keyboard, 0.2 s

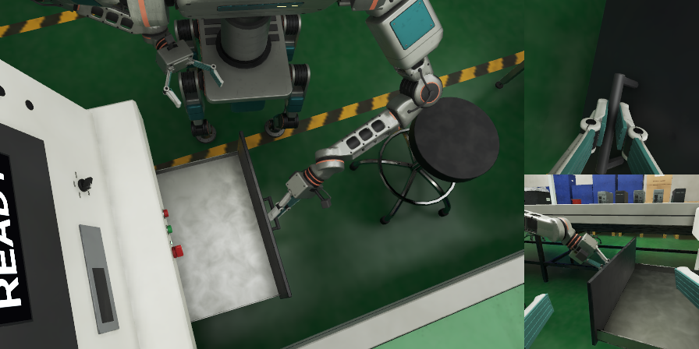R -80 1223 630, 59 9 -81, -78 -20 -59, 144. L 161 1387 295, -56 67 -49, -68 -71 -20, 11. Camera 1906, 8 95 30, 100 -9 0

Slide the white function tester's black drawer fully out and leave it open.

L> x11
